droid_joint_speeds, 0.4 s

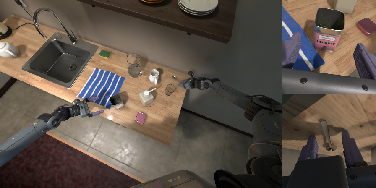R joints 35 56 -73 60 -18 8 -118, 536 -470 21, 53 23 -82, -40 92 0, 45. L joints 63 54 -111 81 -4 39 -132, 489 201 151, 15 -87 -47, -99 -17 0, 94. Torso joints 785. Base. Camera 214 -15 880, 35 -10 -93, -28 -96 0

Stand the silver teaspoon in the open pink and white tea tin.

[0.00, 0.00, 0.00, 0.00, 0.00, 0.00, 0.00, 0.95, 0.00, 0.00, 0.00, 0.00, 0.00, 0.00, 0.00, 0.00, 0.000, 0.000, 0.000, 0.000]
